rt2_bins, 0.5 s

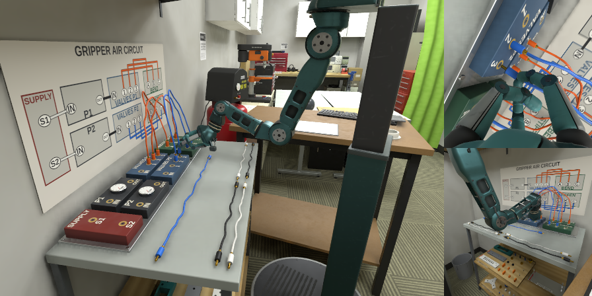R 568 186 948, 66 63 -41, 34 23 91, 15, tips 0 29 105, 6 4 149, -9 5 150. Base. Camera -162 966 1350, 52 -78 -36, -83 -56 0

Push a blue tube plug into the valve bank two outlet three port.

0 128 128 111 129 129 126 232 128 128 128 128 128 128 128 128 128 128 128 128
